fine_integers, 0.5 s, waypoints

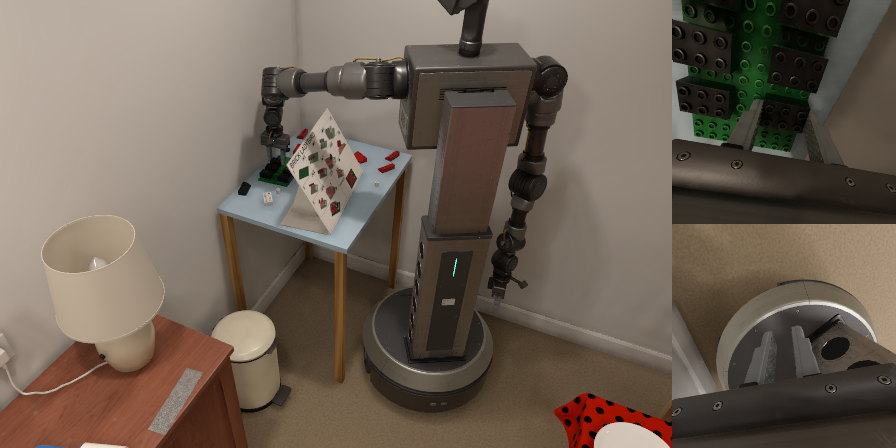R -72 -235 450, -16 0 -99, -89 43 14, 20. L 440 610 826, -1 1 -100, 41 91 1, 46. Base. Camera -1472 482 2042, 77 -5 -63, -6 -100 0
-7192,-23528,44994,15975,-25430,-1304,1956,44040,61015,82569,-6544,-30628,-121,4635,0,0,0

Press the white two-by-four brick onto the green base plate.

-7104,-23473,45075,15960,-25412,-1287,1956,44019,61094,82772,-6521,-30513,-73,5635,7,0,0
